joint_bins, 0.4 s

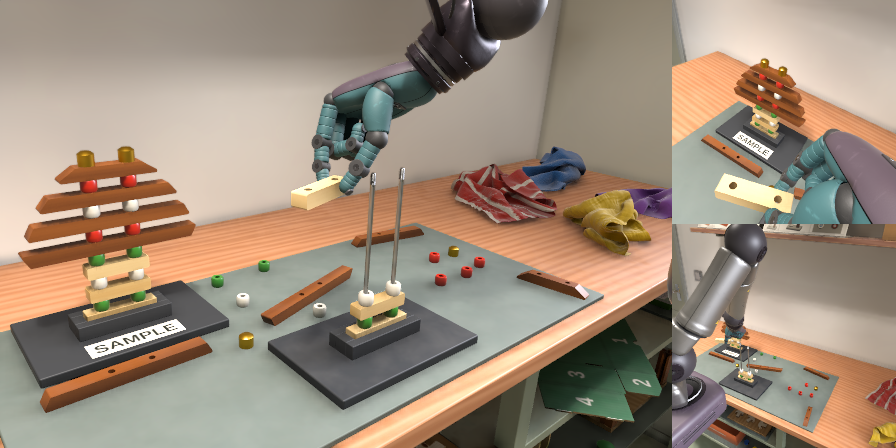R joints 37 36 52 128 4 -8 -8, 458 169 244, -8 42 -91, 98 21 1, 5, tips 15 33 124, 17 61 126, 7 45 63, -10 43 56, -22 42 51. Torso joints 851. Base. Camera 29 537 394, 71 -62 -33, -64 -77 4

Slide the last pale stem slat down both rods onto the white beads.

183 124 145 133 122 137 130 0 128 128 128 128 128 128 128 128 128 128 128 128 128 128 128 128 128 128 128
